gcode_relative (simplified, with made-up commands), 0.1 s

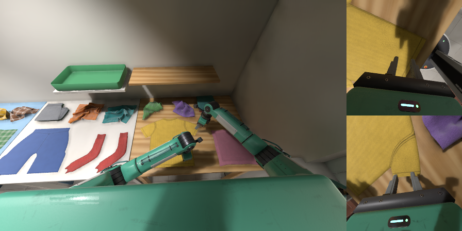R 597 -211 60, 0 27 -96, 86 -49 -14, 36. L 377 -81 67, 1 1 -100, -98 -20 -1, 34. Base. Head -3 52. Camera 131 -5 791, 62 -3 -79, -5 -100 0

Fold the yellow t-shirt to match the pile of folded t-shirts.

T1 G91 G1 X3.8 Y-2.8 Z-4.3 A-0.2 B-0.2 C0.7 S35.7
T2 G91 G1 X-3.7 Y-16.6 Z-6.1 A-0.1 B0.0 C-2.8 S31.4
